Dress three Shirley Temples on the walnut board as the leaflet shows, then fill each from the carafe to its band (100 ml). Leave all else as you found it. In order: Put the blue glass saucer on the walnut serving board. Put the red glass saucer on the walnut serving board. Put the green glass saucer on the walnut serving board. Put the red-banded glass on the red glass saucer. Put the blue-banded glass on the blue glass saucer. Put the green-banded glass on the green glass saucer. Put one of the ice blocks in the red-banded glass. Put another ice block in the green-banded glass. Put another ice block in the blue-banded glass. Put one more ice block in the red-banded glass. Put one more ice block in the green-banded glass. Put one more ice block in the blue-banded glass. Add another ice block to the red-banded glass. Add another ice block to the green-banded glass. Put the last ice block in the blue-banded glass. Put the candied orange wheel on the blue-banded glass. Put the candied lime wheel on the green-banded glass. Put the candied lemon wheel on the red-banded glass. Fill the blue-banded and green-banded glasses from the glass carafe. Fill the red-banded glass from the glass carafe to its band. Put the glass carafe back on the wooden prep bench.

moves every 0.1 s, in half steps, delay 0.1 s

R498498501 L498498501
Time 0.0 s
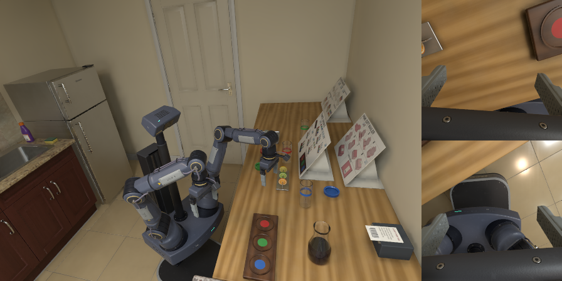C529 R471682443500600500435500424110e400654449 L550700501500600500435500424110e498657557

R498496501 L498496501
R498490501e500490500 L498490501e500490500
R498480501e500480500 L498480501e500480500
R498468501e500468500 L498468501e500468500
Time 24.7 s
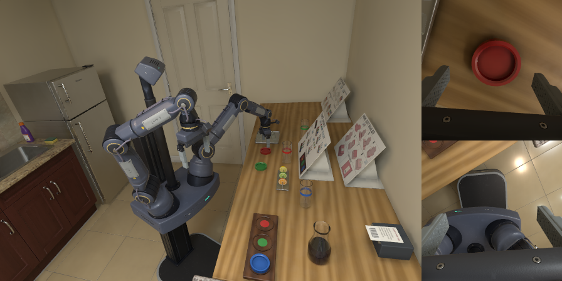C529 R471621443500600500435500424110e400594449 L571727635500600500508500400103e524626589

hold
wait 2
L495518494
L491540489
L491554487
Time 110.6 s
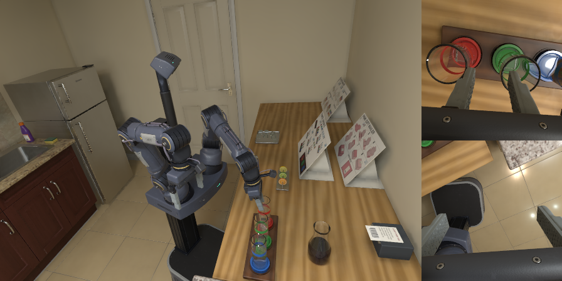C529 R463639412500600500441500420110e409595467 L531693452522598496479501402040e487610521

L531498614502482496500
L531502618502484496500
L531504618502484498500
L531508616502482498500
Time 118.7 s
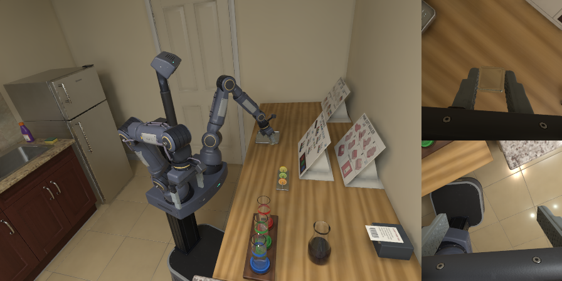C529 R464639412500600500441500420110e410595467 L579712614539591511527500404031e508597596

L470478390500534500500
L470478388500534500500
L468480390498532500500
L468480388498532500500
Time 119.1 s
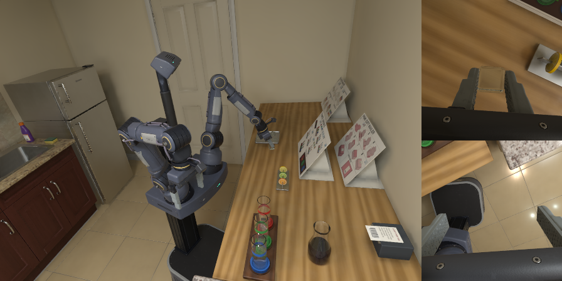C529 R464639412500600500441500420110e410595467 L573707591541591502504500400031e498595599

L470480388500532500500
L470480388500534500500
L468480388500534500500
L468480390498534500500
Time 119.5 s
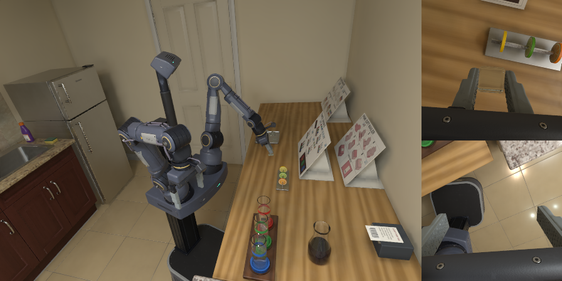C529 R464639412500600500441500420110e410595467 L566703568540591493480501402031e495595601

L468480390498532500500
L468480390498534502500
L468480392500534502500
L468478390500534500500
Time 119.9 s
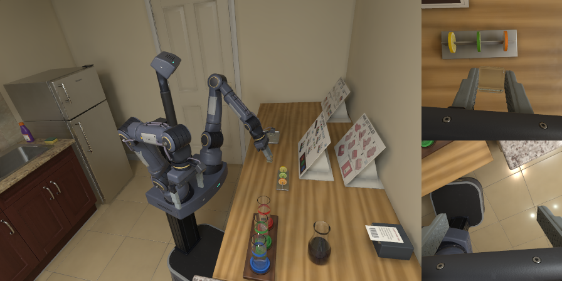C529 R464639412500600500441500420110e410595467 L560699545537591483458500409031e498594598

L468478388498534500500
L466480390498532500500
L466480390498532500500
L466480392500534500500
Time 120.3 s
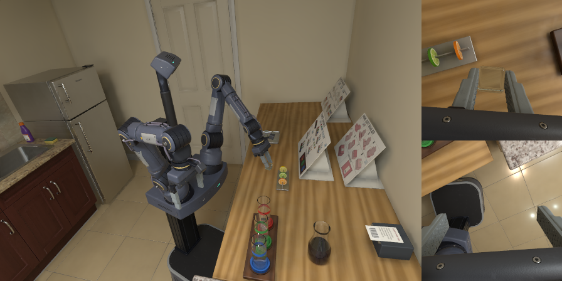C529 R464639412500600500441500420110e410595467 L553695521532592475438500422031e503594590

L468478390498534500500
L466478390498534500500
L468480392498534500500
L468480394500534500500
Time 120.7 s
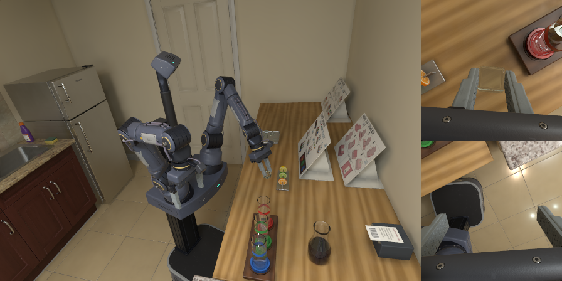C529 R464639412500600500441500420110e410595467 L546691498525592468421500439031e508594578

L466482390500534498500
L466484392498534498500
L466488390498534500500
L468492392498532500500
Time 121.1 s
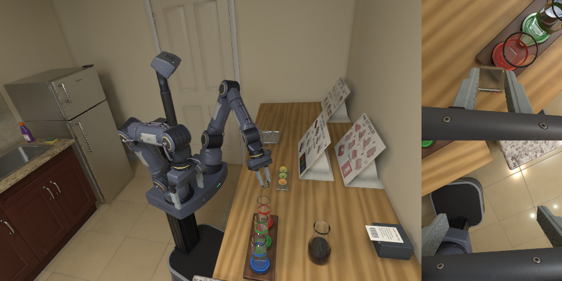C529 R464639412500600500441500420110e409595467 L539688476517592463408501460031e513597565

L466496392500532500500
L466498392500532500500
L466498392498532500500
L466498392498534500500
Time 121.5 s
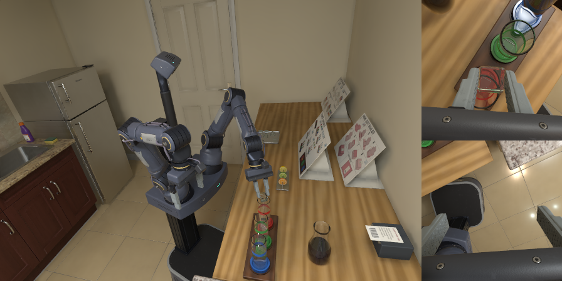C529 R464639412500600500441500420110e409595467 L533687453507592461402500482031e518604548

L464500392498534500500
L466504394498532500500
L466510392498532498500
L468516398498532498500
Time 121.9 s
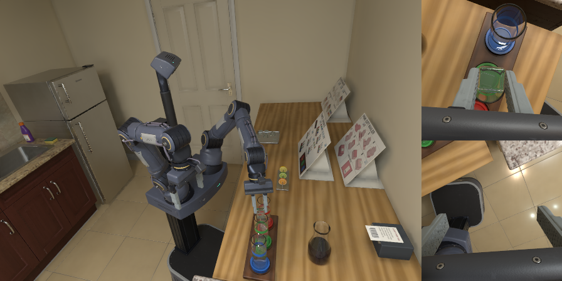C529 R464639412500600500441500420110e409595467 L525687430497592460400499506031e520616530

L471520414498528500500
L478520433498522500500
L490510465
hold
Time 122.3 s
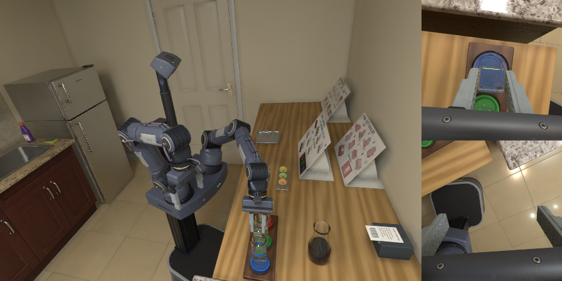C529 R463639412500600500441500420110e409595467 L520692412489592461403500526031e516633512

hold
L500496504500500500500
hold
hold
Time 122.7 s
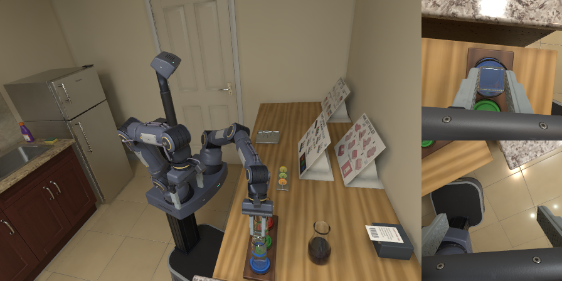C529 R463639412500600500441500420110e409595467 L519692410489591461404500527031e515635511

hold
L500498504
L502498506
L502498508
L502498506
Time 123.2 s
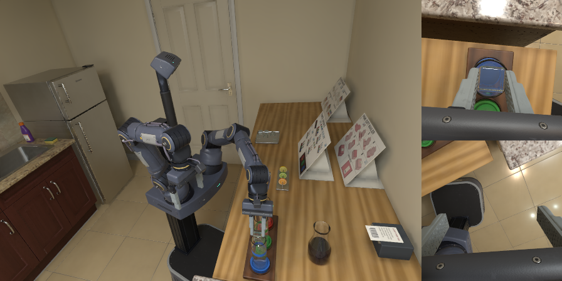C529 R463639412500600500441500420110e409595467 L519692410489591461404500527031e515635511

hold
hold
hold
L498512506
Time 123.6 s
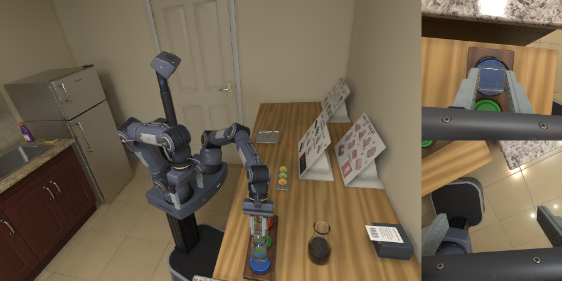C529 R463639412500600500441500420110e409595467 L520692410489591461404500527031e516635511

L498526506
L498532506
L500530504500500500513
L500518504
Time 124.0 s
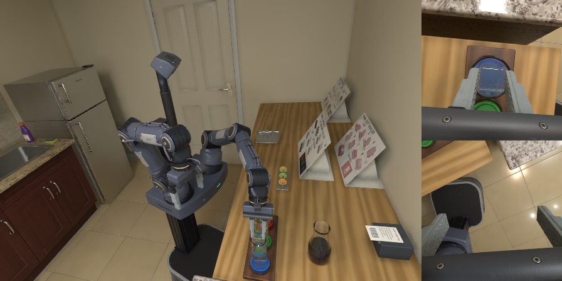C529 R464639412500600500441500420110e409595467 L519697411489591461404500527031e516636511

hold
hold
L498498504
hold
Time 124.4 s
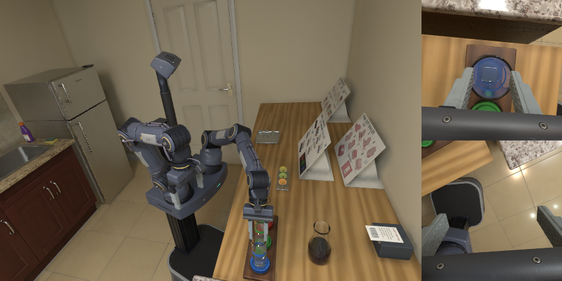C529 R463639412500600500441500420110e409595467 L520699411489591461404500527044e517636511

hold
hold
L505482524500498500496
L513466547500494500500
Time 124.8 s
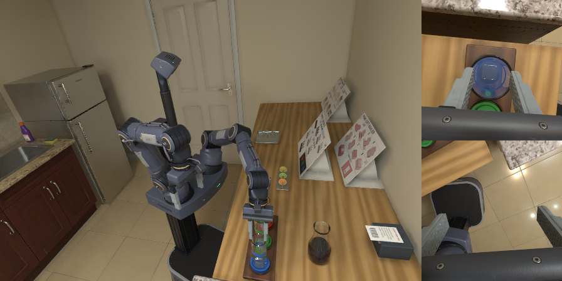C529 R463639412500600500441500420110e409595467 L519699411489592461404500527044e517636511

L524464577502486502500
L530478600504482504500
L532488612506482504500
L533490614506482504500
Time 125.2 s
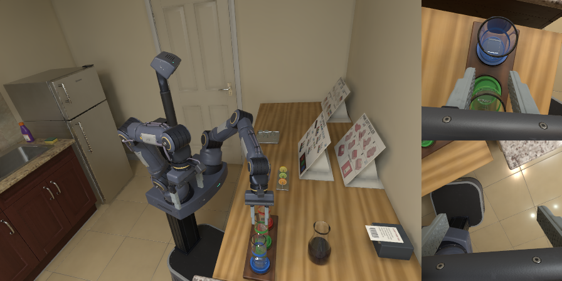C529 R463639412500600500441500420110e409595467 L525694427492592462402498517040e522624524

L530494612506480504500
L533496614506478504500
L532500612506480504500
L535500614506480504500
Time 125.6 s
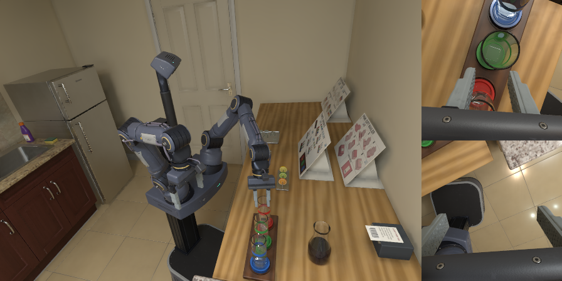C529 R463639412500600500441500420110e409595467 L531693450495593464400496503040e524612542

L533504614506480504500
L530504612506480504500
L532508612506480504500
L532508612506482504500
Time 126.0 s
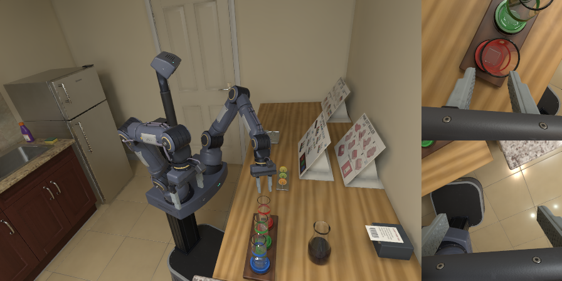C529 R464639412500600500441500420110e409595467 L538694473498595467401493488040e524604559

L530510610506482504500
L530512610506480502500
L533514614506480502500
L533512614506480504500
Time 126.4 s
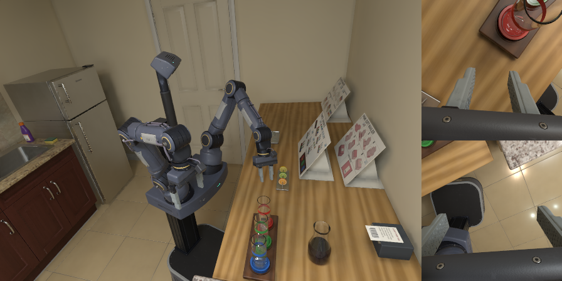C529 R464639412500600500441500420110e410595467 L545696496500596471404493474040e520600573

L532512612506480504500
L530514612506480504500
L531514614506480504500
L530514610504482504500
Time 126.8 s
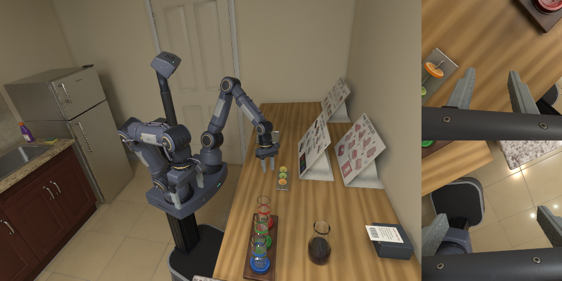C529 R464639412500600500441500420110e410595467 L552699519502597475409491460040e515598586

L530514612506480502500
L530512610506480502500
L530512608506480504500
L532514612506480504500
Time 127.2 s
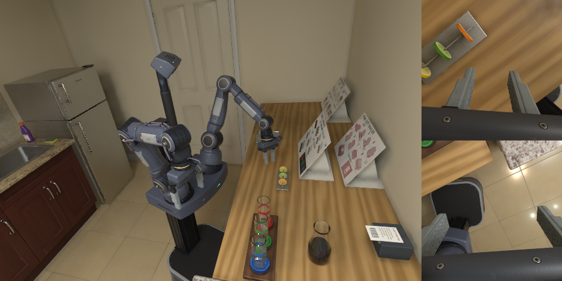C529 R464639412500600500441500420110e410595467 L559702541503598478415491448040e510597593

L530514610506480504500
L530512612506480502500
L530512612506480502500
L530514610506480502500
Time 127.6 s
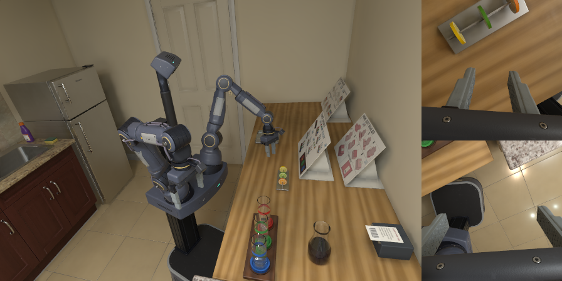C529 R464639412500600500441500420110e410595467 L566705564504598482424491436040e508597597

L530516612506480504500
L528514609506482504500
L530514612506480502500
L528514613506480502500
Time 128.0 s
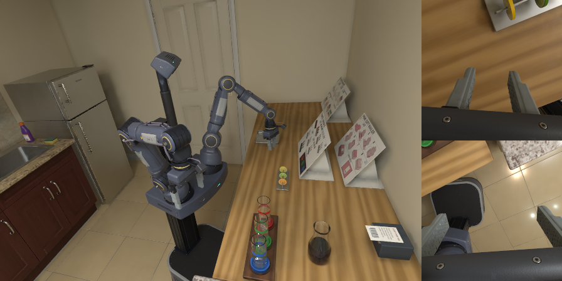C529 R464639412500600500441500420110e410595467 L572708587503599487434492426040e511598598

L528516611506480502500
L530516612506480502500
L530518612506480504500
L530516612506480504500
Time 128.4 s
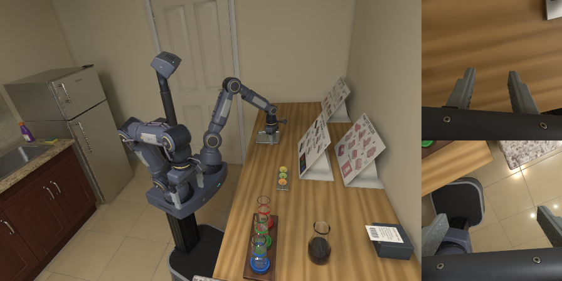C529 R464639412500600500441500420110e410595467 L579712610503600491445494417040e517602600

L528516611506480502500
L528516611506480502500
L526518609506480502500
L528518611506480502500
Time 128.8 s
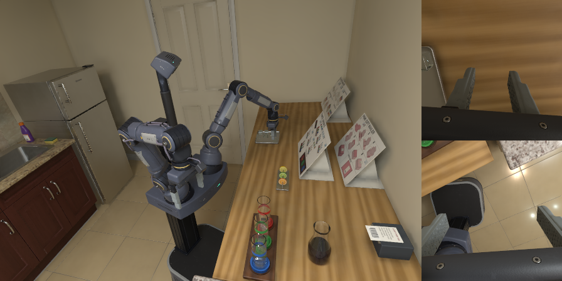C529 R464639412500600500441500420110e410595467 L585715632502600495458496410040e527610604

L530518610506480502500
L528516605506482502500
L523514591504484502500
L516510571504488502500
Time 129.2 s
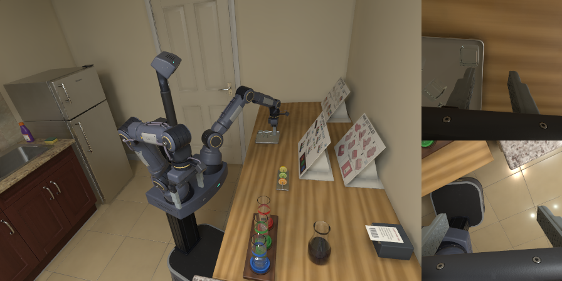C529 R464639412500600500441500420110e410595467 L592719654500600499470499405040e536622611

L510506541502492500500
hold
hold
hold
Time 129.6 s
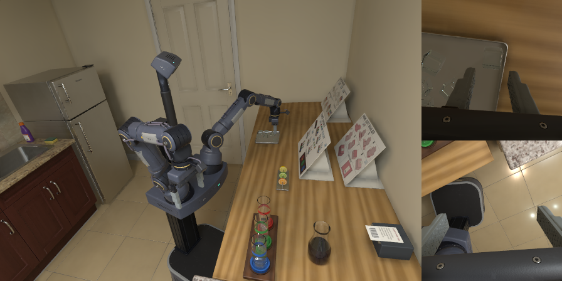C529 R464639412500600500441500420110e410595467 L594721662500600499475499403040e540630616

hold
hold
L494496498
L494496496
hold
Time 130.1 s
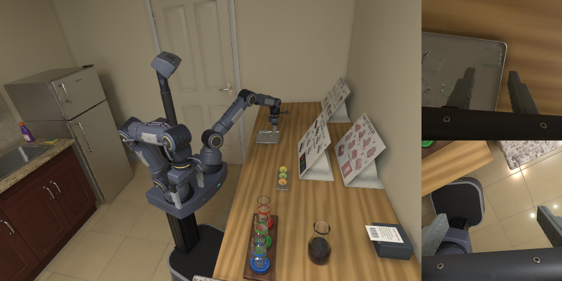C529 R464639412500600500441500420110e410595467 L594721661500600500475500403040e540629615

hold
hold
L496524500
L496550502500502500500
L496566502
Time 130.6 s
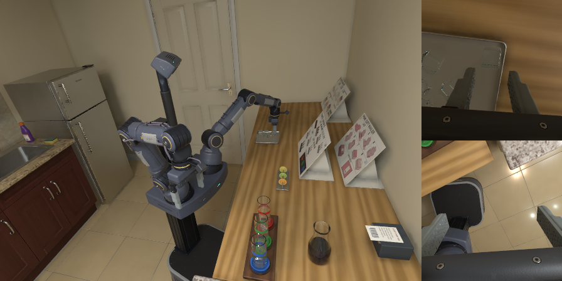C529 R464639412500600500441500420110e410595467 L594722661500600500475500403040e540629615

L498566502500502500500
L498554500
L498540500
L496520498
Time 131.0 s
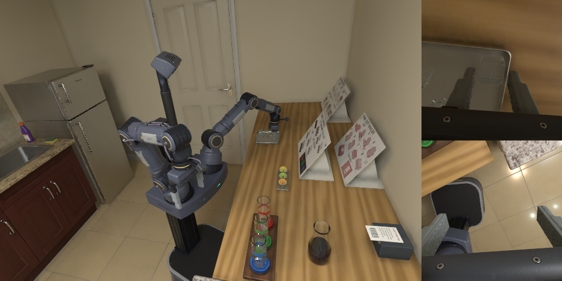C529 R464639412500600500441500420110e410595467 L593735661499600500473499404040e543636617

hold
hold
L500496500500500500486
L498498500
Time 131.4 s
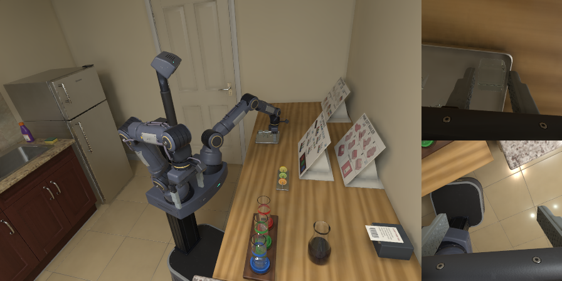C529 R464639412500600500441500420110e410595467 L593738661500600500474500404040e543637618

hold
hold
L498498500
hold
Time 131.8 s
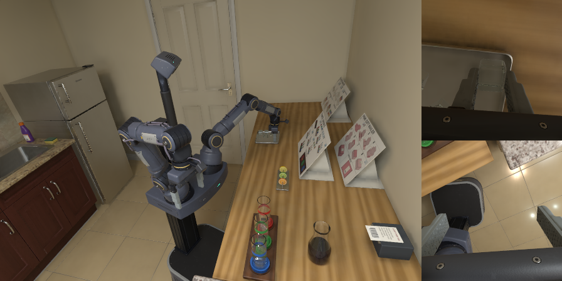C529 R464639412500600500441500420110e410595467 L593738661500600500474499404031e544638618

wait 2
L498468500
L496440494
L488430471
L479444439
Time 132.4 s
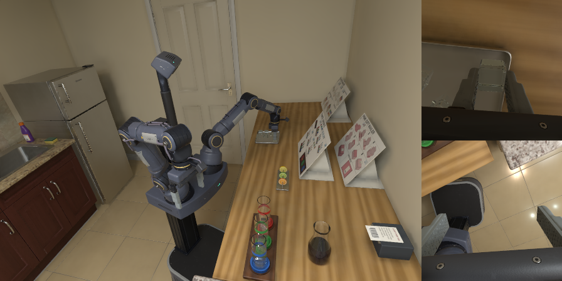C529 R464639412500600500441500420110e410595467 L593733661500600500474500404031e542634617

L473456413
L468464398
L464466390
L464468390500500500500
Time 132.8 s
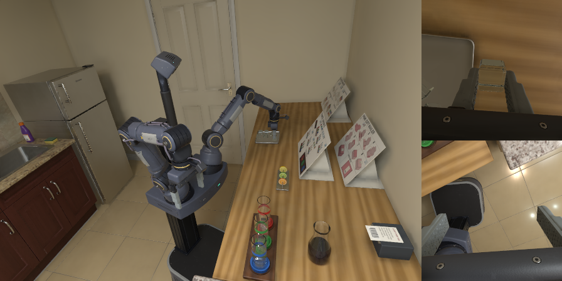C529 R464639412500600500441500420110e410595467 L589723645500600500474500404031e536620608

L466468390
L466470390
L466470390
L466472390
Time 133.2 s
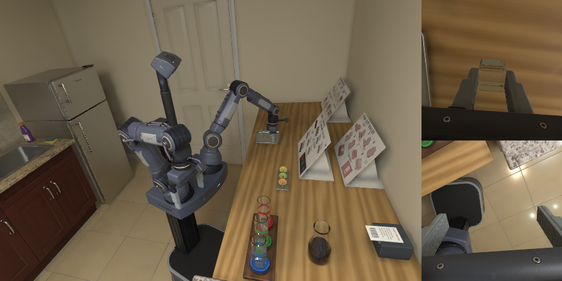C529 R464639412500600500441500420110e410595467 L582717623500600500473500404031e527608599

L466472392
L466474390
L468474392
L466474390
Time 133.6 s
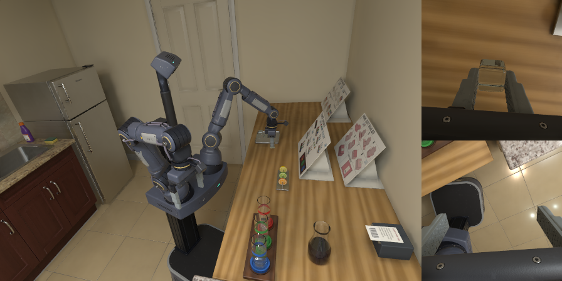C529 R464639412500600500441500420110e410595467 L575712600500600501474501404031e517600595

L466476392
L466476390
L466478390
L466478388498500500500
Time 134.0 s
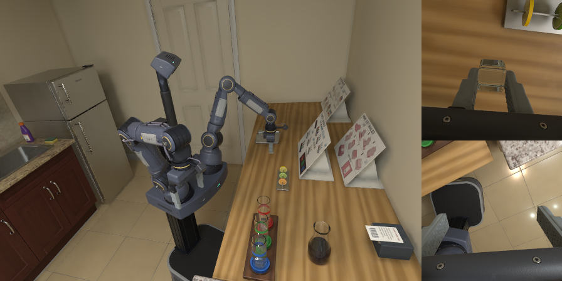C529 R464639412500600500441500420110e410595467 L568707577500600501473501404031e511597593

L466478390
L466480390
L468480390
L468480388
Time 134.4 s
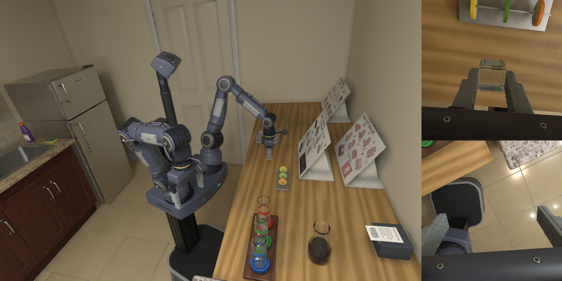C529 R464639412500600500441500420110e410595467 L561703555500600500473500404031e510596589

L468480390
L464482390
L466480388
L466480390
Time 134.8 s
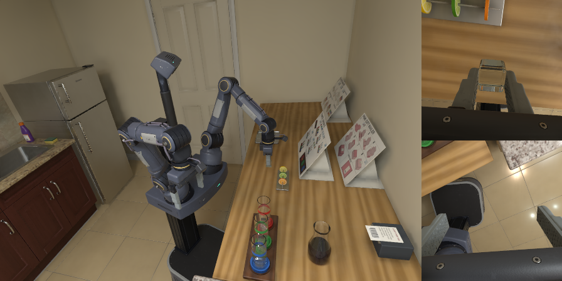C529 R464639412500600500441500420110e410595467 L554699531500600500473500404031e512596581

L466480392
L466482392
L466480392
L468480392
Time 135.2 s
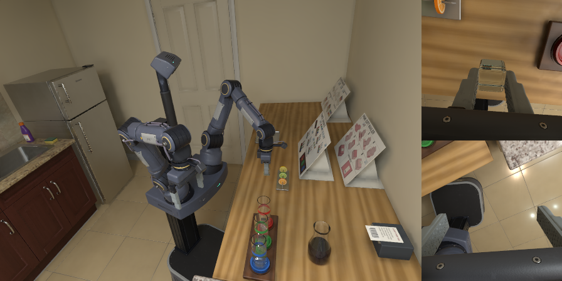C529 R464639412500600500441500420110e409595467 L547695508500600501473500404031e515598568

L468480390
L466484390
L466490390
L466496392
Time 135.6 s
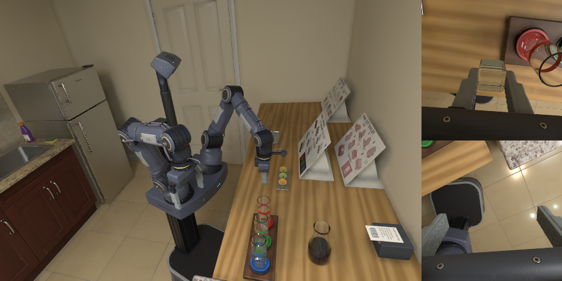C529 R464639412500600500441500420110e409595467 L541691486500600501473500404031e515601553

L471506408
L478514429498502498500
L488512465
L495504490
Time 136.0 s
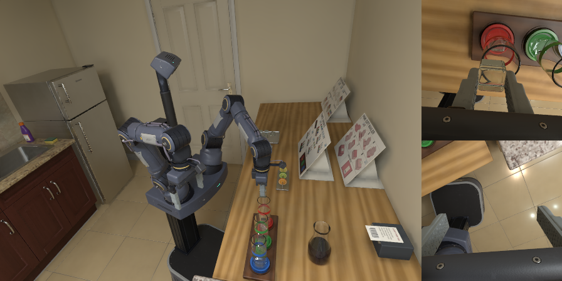C529 R463639412500600500441500420110e409595467 L535692466500600501473501404031e514608537

hold
hold
hold
hold
L502500504
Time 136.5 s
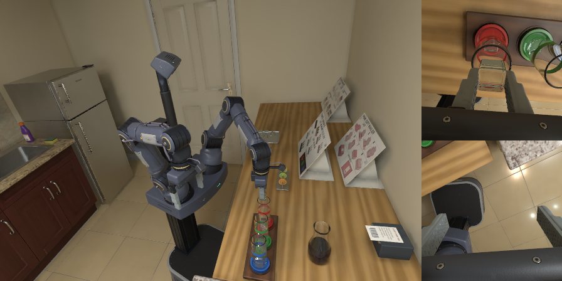C529 R463639412500600500441500420110e409595467 L534693464500600500473500404031e514609536

L502500506
L502500506
hold
hold
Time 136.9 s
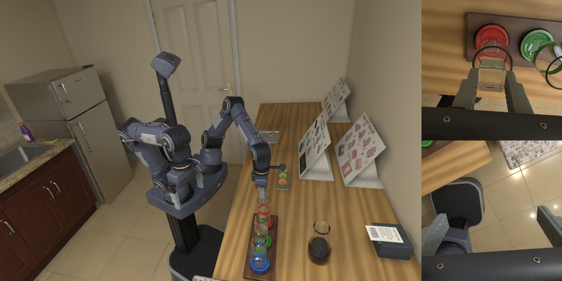C529 R463639412500600500441500420110e409595467 L534693465500600500473500404031e514608536

hold
L500512502
L502526500
L502534500
L500530502500500500513
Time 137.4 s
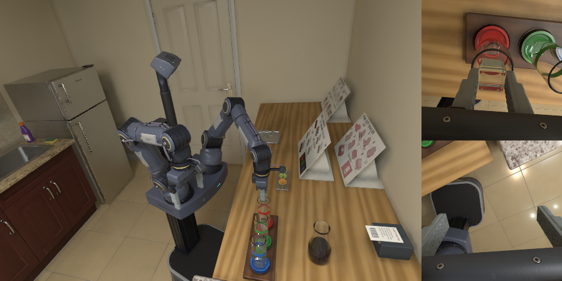C529 R463639412500600500441500420110e409595467 L535697464500600500473500404031e514609535

L498518504
hold
L500500502
hold
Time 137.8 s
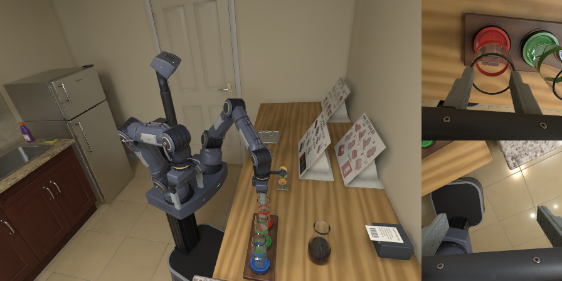C529 R463639412500600500441500420110e409595467 L535700464500600500473500404044e515611534

hold
hold
L501478522500496500496
L504460544500492500500
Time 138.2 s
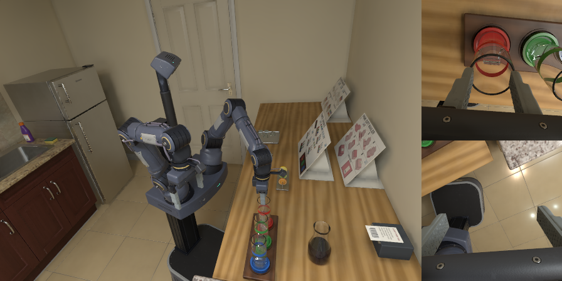C529 R463639412500600500441500420110e409595467 L535700464500600500473500404044e515611534

L510462574498486500500
L514480599500480500500
L515492615500476500500
L515500615500474500500
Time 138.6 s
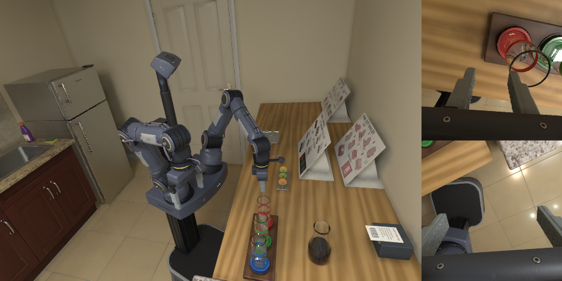C529 R463639412500600500441500420110e409595467 L537694481500600500484500401040e514603546

L515506615500474502500
L515510617500474502500
L515510617502476500500
L515510615502476500500
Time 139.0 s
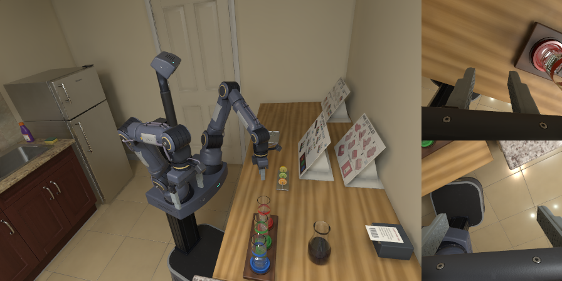C529 R464639412500600500441500420110e410595467 L540696504500600499502499400040e512597563

L515508615500476500500
L514508613500476500500
L514508611502476500500
L514510613502476500500
